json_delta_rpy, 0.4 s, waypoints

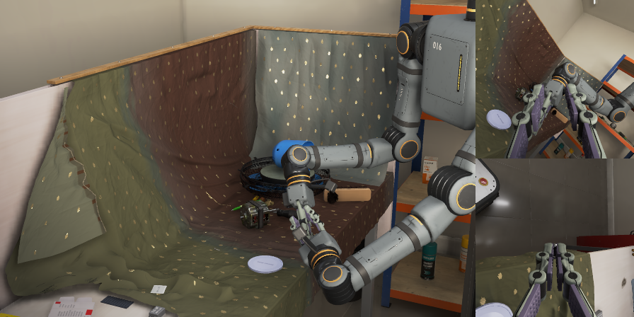R 433 -104 139, 11 65 -75, 61 55 57, 3. L 504 26 261, -7 -97 25, -72 22 65, 30. Camera 1111 1415 906, -29 -90 -31, -95 31 -1

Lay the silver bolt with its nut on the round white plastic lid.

{"right": {"position": {"x": 13.0, "y": -65.3, "z": -25.8}, "rotation": {"roll": -23.9, "pitch": -11.0, "yaw": 12.4}, "grip": 0.00}, "left": {"position": {"x": 0.0, "y": 0.2, "z": 0.0}}}
